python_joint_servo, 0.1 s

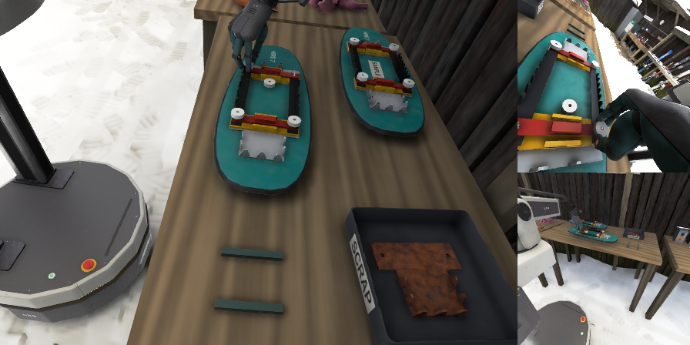R joints -19 84 204 -26 -111 135, 651 114 919, 0 -1 -100, -50 -87 1, 19, tips 12 30 121, 24 63 123, 5 66 123, -8 29 64, -17 31 56. Torso joints 692. Base. Camera 705 -640 1338, 1 68 -73, 99 10 10
arm.servo_j([-0.327, 1.463, 0.204, -0.447, -1.943, 2.355])
arm.gripper.move(0.019)
arm.move_thumb(0.012, 0.030, 0.121)
arm.move_index(0.024, 0.063, 0.123)
arm.move_middle(0.005, 0.066, 0.123)
arm.move_ring(-0.008, 0.029, 0.064)
arm.move_little(-0.017, 0.031, 0.056)
torso.move(0.692)
base.move(0.000, 0.000, 0.000)

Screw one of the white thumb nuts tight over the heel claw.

arm.servo_j([-0.329, 1.464, 0.204, -0.451, -1.947, 2.340])
arm.gripper.move(0.020)
arm.move_thumb(0.013, 0.030, 0.121)
arm.move_index(0.024, 0.064, 0.123)
arm.move_middle(0.005, 0.067, 0.123)
arm.move_ring(-0.008, 0.029, 0.065)
arm.move_little(-0.016, 0.031, 0.057)
